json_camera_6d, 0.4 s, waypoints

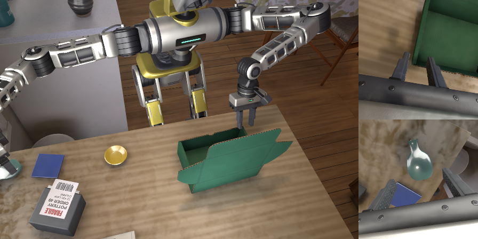R -568 134 949, -6 59 80, -75 -56 35, 92. L 233 15 1036, 6 84 54, -95 22 -23, 34. Base. Camera 952, 6 -59 -81
{"right": {"position": [-0.568, 0.134, 0.949], "rotation": [-0.658, 0.583, -0.477, -0.751, -0.557, 0.355], "gripper": 0.092}, "left": {"position": [0.233, 0.015, 1.036], "rotation": [0.309, 0.496, -0.811, -0.949, 0.218, -0.229], "gripper": 0.034}, "base": [0.000, 0.000, 0.000]}

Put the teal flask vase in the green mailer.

{"right": {"position": [-0.575, 0.169, 0.999], "rotation": [-0.632, 0.602, -0.488, -0.772, -0.538, 0.337], "gripper": 0.092}, "left": {"position": [0.234, 0.015, 1.036], "rotation": [0.309, 0.496, -0.811, -0.949, 0.218, -0.229], "gripper": 0.034}, "base": [0.000, 0.000, 0.000]}
